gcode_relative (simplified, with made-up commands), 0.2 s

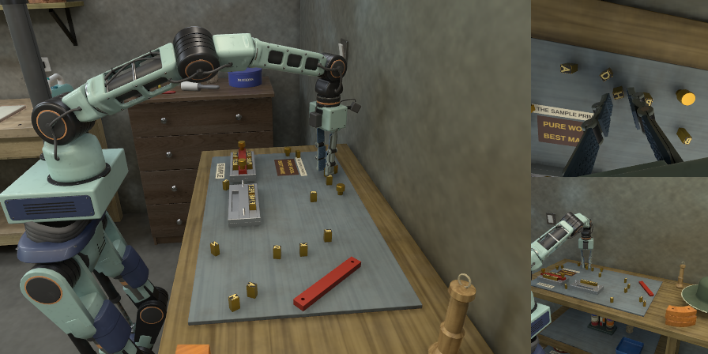R 686 82 46, 0 0 -100, 43 -90 0, 28. Base. Camera 460 -929 517, 5 90 -44, 100 -7 -3

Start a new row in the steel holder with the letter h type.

G91 G1 X0.0 Y0.0 Z0.0 A0.0 B0.0 C0.0 S9.0
